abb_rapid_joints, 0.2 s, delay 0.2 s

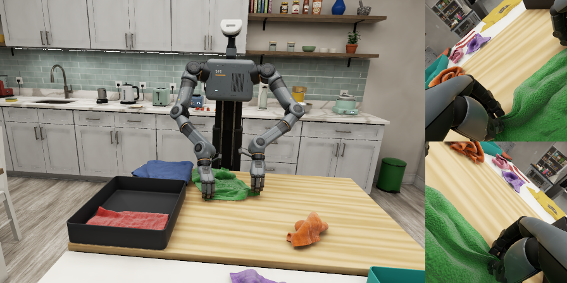R joints 29 18 -55 64 9 -37 45, 613 -58 797, 2 1 -100, 96 28 2, 4, tips 18 41 121, 25 61 124, 6 61 123, -14 58 121. L joints 28 40 -67 86 5 -50 76, 568 152 823, 0 2 -100, -100 -1 0, 1, tips 16 -40 123, 24 -57 125, 6 -58 125, -13 -51 121. Torso joints 800. Base. Camera 1736 33 1388, -96 -7 -28, -8 100 3
T_ROB_R: MoveAbsJ [28.6,18.2,-54.6,63.9,8.6,-37.4,44.9], vmax, fine, tool0;
T_ROB_R: g_MoveTo 3.5;
T_ROB_R: Set_thumb [17.5,40.9,121.3];
T_ROB_R: Set_index [24.8,61.1,124.0];
T_ROB_R: Set_middle [5.6,60.8,123.2];
T_ROB_R: Set_ring [-13.5,57.7,120.9];
T_ROB_L: MoveAbsJ [27.5,40.2,-66.5,86.2,4.6,-49.6,76.4], vmax, fine, tool0;
T_ROB_L: g_MoveTo 1.2;
T_ROB_L: Set_thumb [16.2,-40.2,122.5];
T_ROB_L: Set_index [24.4,-57.3,125.3];
T_ROB_L: Set_middle [5.6,-58.4,125.3];
T_ROB_L: Set_ring [-12.9,-50.5,121.3];
Set_torso [800.2];
Set_base [0.0,0.0,0.0];

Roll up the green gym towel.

T_ROB_R: MoveAbsJ [28.2,18.3,-54.4,64.5,8.2,-38.1,45.3], vmax, fine, tool0;
T_ROB_R: g_MoveTo 0.0;
T_ROB_R: Set_thumb [18.5,50.0,117.8];
T_ROB_R: Set_index [23.8,51.9,120.9];
T_ROB_R: Set_middle [5.6,56.8,122.2];
T_ROB_R: Set_ring [-13.6,57.5,120.9];
T_ROB_L: MoveAbsJ [27.6,40.4,-66.4,86.8,4.7,-50.0,76.2], vmax, fine, tool0;
T_ROB_L: g_MoveTo 0.0;
T_ROB_L: Set_thumb [21.4,-69.6,107.8];
T_ROB_L: Set_index [22.4,-36.1,115.8];
T_ROB_L: Set_middle [5.6,-47.2,119.8];
T_ROB_L: Set_ring [-13.0,-50.5,120.7];
